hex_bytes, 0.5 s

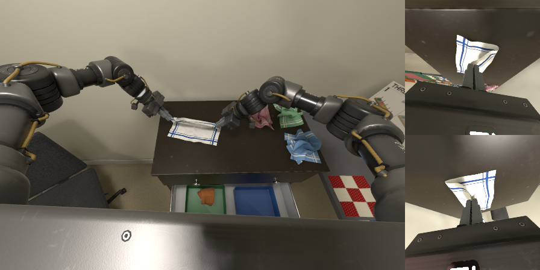R 76 587 439, -55 83 12, -21 0 -98, 2. L -162 578 476, 55 82 -12, 21 0 98, 2. Base. Camera 1053, 0 84 54, 100 0 0

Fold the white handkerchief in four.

8A39128FA80A8747F4FFF8C66D99238018677FBFEE800800800
